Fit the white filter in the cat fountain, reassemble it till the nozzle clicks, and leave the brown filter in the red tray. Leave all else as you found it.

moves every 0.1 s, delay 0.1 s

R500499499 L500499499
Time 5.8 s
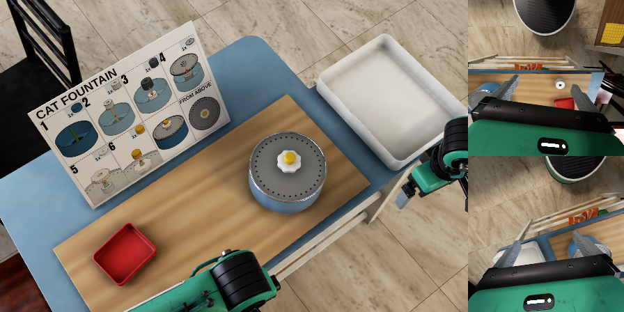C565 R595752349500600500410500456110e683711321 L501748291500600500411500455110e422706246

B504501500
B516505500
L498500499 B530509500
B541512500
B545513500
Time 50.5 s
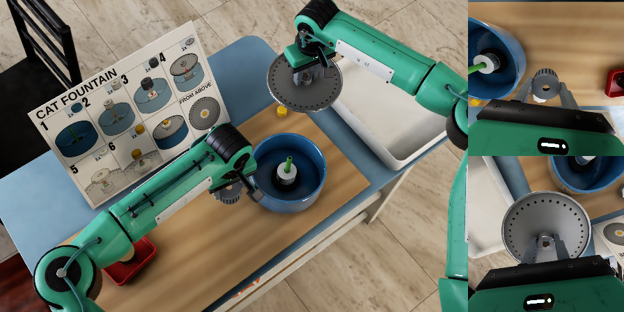C565 R541771430500600500410500456033e611712367 L497782364500600499410500455055e430725298

L538474517e539486519
L540476518501500500500
L542479519
L541484518
L537490517
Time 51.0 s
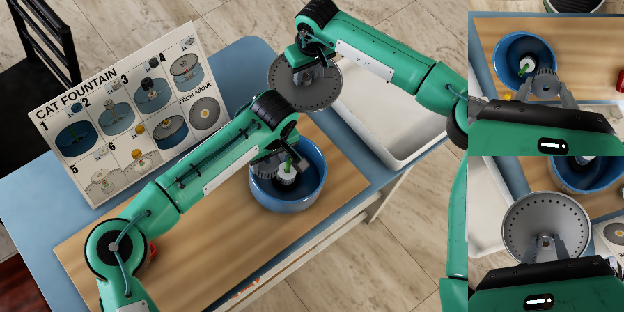C565 R541771430500600500410500456033e611712367 L518770374500600500410500456055e451719308

L529495513
L518501508
L509503503
hold
hold
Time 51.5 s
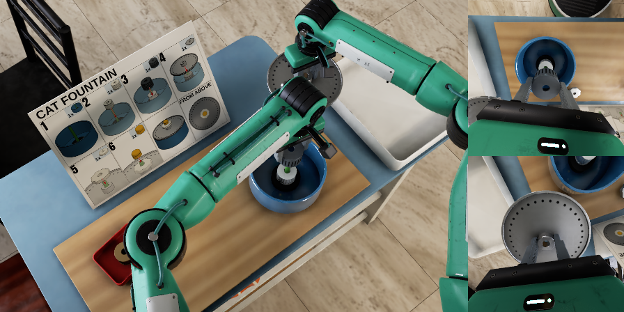C565 R541771430500600500410500456033e611712367 L529769380500600500410500455055e466719312

hold
hold
L500504498e503500501
L500510498
L500517498
L500521498
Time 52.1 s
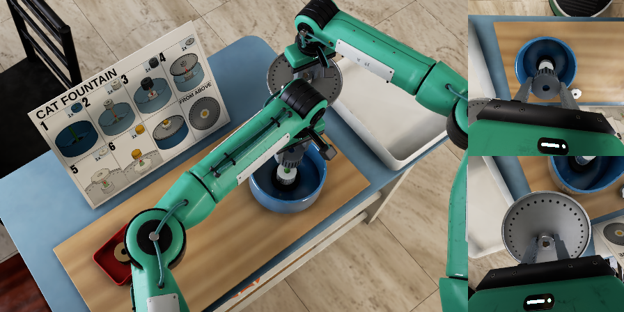C565 R541771430500600500410500456033e611712367 L530771380500600500410500455055e466719312

L499519498
L499515498
L500513499
L500515499
L499519498
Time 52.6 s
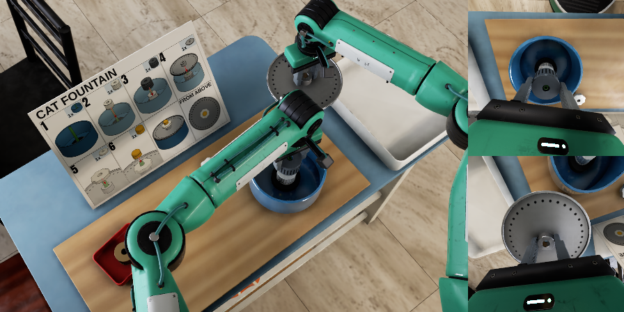C565 R541771430500600500410500456033e611712367 L530781380500600500410500455055e466725313

L499522498
L500524499e503512501
L500524499
L500518499
L499512498
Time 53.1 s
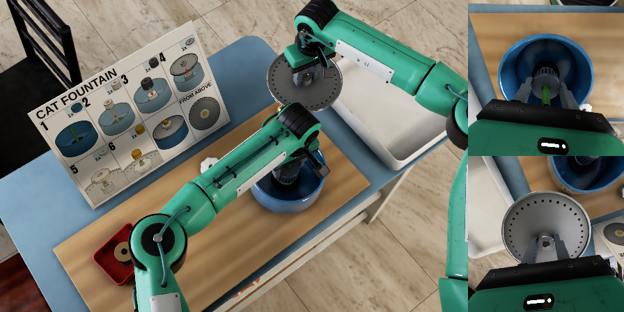C565 R541771430500600500410500456033e611712367 L530793380500600500410500455055e466731313

L499506498
L499501498500500499500
hold
hold
L500499499500500500522
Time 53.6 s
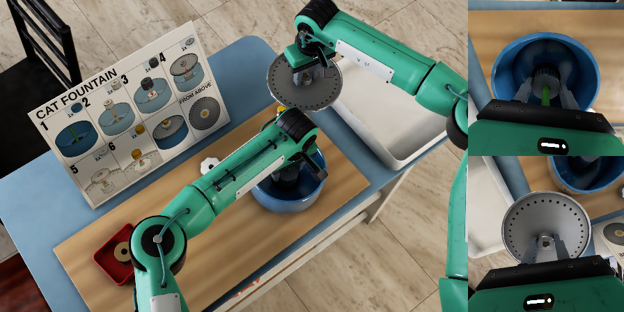C565 R541771430500600500410500456033e611712367 L530797380500600500410500456055e465733313

hold
hold
hold
L500498498
L500493498
L499485499
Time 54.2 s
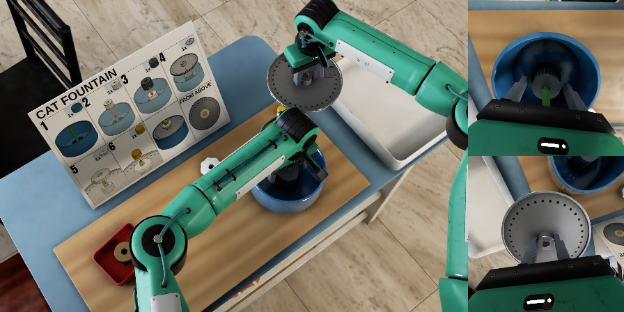C565 R541771430500600500410500456033e611712367 L530797380500600500410500456077e465733313

L499474499
L499464498
L499457498e502478499
L496455499e502475498
L488458500
